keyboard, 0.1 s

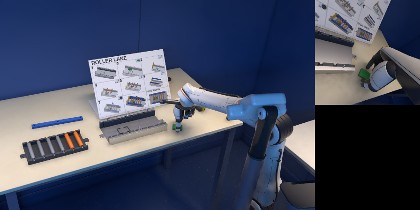R 174 1029 1402, 0 100 0, 4 0 100, 27, tips 21 33 177, 22 100 178, 9 62 106, -14 57 94, -30 56 85. Base. Camera 1054, 4 55 84, 100 -7 0

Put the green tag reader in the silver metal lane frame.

> f1
